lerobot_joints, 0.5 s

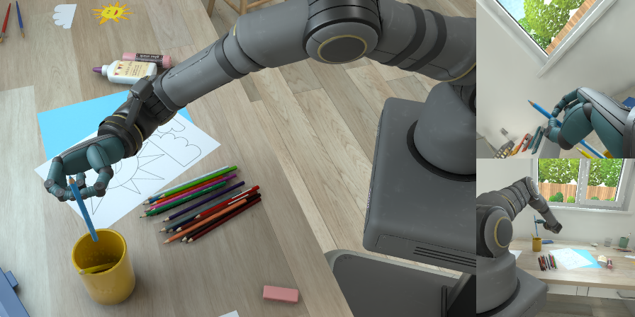R joints -30 58 -24 80 124 84 -41, 538 331 247, -44 90 3, 90 44 0, 0, tips 15 30 90, 17 44 92, 6 38 53. Torso joints 517. Camera 245 647 759, 18 -64 -75, -96 -26 0
{"j1.pos": -30.1, "j2.pos": 57.5, "j3.pos": -23.6, "j4.pos": 79.5, "j5.pos": 124.2, "j6.pos": 83.9, "j7.pos": -41.1, "grip.pos": 0, "thumb_x.pos": 14.9, "thumb_y.pos": 30.1, "thumb_z.pos": 90.4, "index_x.pos": 16.6, "index_y.pos": 44.5, "index_z.pos": 92.2, "middle_x.pos": 5.6, "middle_y.pos": 37.9, "middle_z.pos": 53.1, "t1.pos": 516.9}

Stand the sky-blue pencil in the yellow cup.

{"j1.pos": -29.3, "j2.pos": 60.8, "j3.pos": -20.9, "j4.pos": 74.5, "j5.pos": 127.2, "j6.pos": 81.8, "j7.pos": -39.3, "grip.pos": 0, "thumb_x.pos": 15.9, "thumb_y.pos": 33.6, "thumb_z.pos": 88.9, "index_x.pos": 16.5, "index_y.pos": 42.0, "index_z.pos": 91.2, "middle_x.pos": 5.7, "middle_y.pos": 37.4, "middle_z.pos": 54.6, "t1.pos": 516.9}
